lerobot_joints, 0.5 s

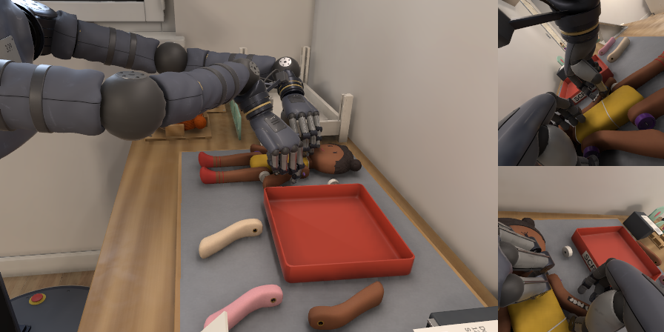R joints 83 -1 -92 62 49 -95 113, 643 20 812, 7 7 -100, 68 -74 -1, 20, tips 15 23 125, 15 71 126, 6 44 74, -10 41 66, -22 38 59. L joints 70 26 -62 46 120 -68 -77, 675 115 823, 8 -37 -93, -13 92 -37, 52, tips 15 -13 124, 21 -78 125, 4 -82 126, -13 -82 122, -27 -85 109. Torso joints 569. Base. Camera 551 -733 1217, 2 89 -46, 100 -1 2
{"right_j1.pos": 83.5, "right_j2.pos": -1.4, "right_j3.pos": -92.0, "right_j4.pos": 62.4, "right_j5.pos": 49.4, "right_j6.pos": -94.7, "right_j7.pos": 113.4, "right_grip.pos": 21, "right_thumb_x.pos": 15.0, "right_thumb_y.pos": 22.8, "right_thumb_z.pos": 124.5, "right_index_x.pos": 14.8, "right_index_y.pos": 71.3, "right_index_z.pos": 125.6, "right_middle_x.pos": 6.5, "right_middle_y.pos": 43.8, "right_middle_z.pos": 74.3, "right_ring_x.pos": -10.1, "right_ring_y.pos": 40.5, "right_ring_z.pos": 66.3, "right_little_x.pos": -21.6, "right_little_y.pos": 38.5, "right_little_z.pos": 59.3, "left_j1.pos": 69.6, "left_j2.pos": 25.8, "left_j3.pos": -62.3, "left_j4.pos": 46.4, "left_j5.pos": 120.4, "left_j6.pos": -68.3, "left_j7.pos": -77.5, "left_grip.pos": 55, "left_thumb_x.pos": 15.1, "left_thumb_y.pos": -12.7, "left_thumb_z.pos": 124.3, "left_index_x.pos": 21.2, "left_index_y.pos": -77.6, "left_index_z.pos": 124.8, "left_middle_x.pos": 3.8, "left_middle_y.pos": -82.5, "left_middle_z.pos": 126.0, "left_ring_x.pos": -12.6, "left_ring_y.pos": -82.4, "left_ring_z.pos": 121.9, "left_little_x.pos": -27.3, "left_little_y.pos": -84.7, "left_little_z.pos": 109.0, "t1.pos": 569.3, "forward.pos": 0.0, "left.pos": 0.0, "turn_left.pos": 0.0}

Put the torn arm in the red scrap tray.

{"right_j1.pos": 83.1, "right_j2.pos": -1.5, "right_j3.pos": -92.2, "right_j4.pos": 61.9, "right_j5.pos": 49.0, "right_j6.pos": -94.1, "right_j7.pos": 113.3, "right_grip.pos": 20, "right_thumb_x.pos": 15.4, "right_thumb_y.pos": 22.2, "right_thumb_z.pos": 124.5, "right_index_x.pos": 14.6, "right_index_y.pos": 70.9, "right_index_z.pos": 125.5, "right_middle_x.pos": 6.1, "right_middle_y.pos": 43.2, "right_middle_z.pos": 73.7, "right_ring_x.pos": -10.1, "right_ring_y.pos": 40.5, "right_ring_z.pos": 66.5, "right_little_x.pos": -21.3, "right_little_y.pos": 38.5, "right_little_z.pos": 59.3, "left_j1.pos": 69.7, "left_j2.pos": 25.1, "left_j3.pos": -62.9, "left_j4.pos": 45.4, "left_j5.pos": 119.7, "left_j6.pos": -68.2, "left_j7.pos": -77.7, "left_grip.pos": 56, "left_thumb_x.pos": 15.0, "left_thumb_y.pos": -11.8, "left_thumb_z.pos": 123.9, "left_index_x.pos": 20.3, "left_index_y.pos": -80.5, "left_index_z.pos": 125.4, "left_middle_x.pos": 3.9, "left_middle_y.pos": -82.7, "left_middle_z.pos": 126.0, "left_ring_x.pos": -12.5, "left_ring_y.pos": -82.5, "left_ring_z.pos": 121.9, "left_little_x.pos": -27.5, "left_little_y.pos": -84.6, "left_little_z.pos": 109.7, "t1.pos": 568.9, "forward.pos": 0.0, "left.pos": 0.0, "turn_left.pos": 0.0}
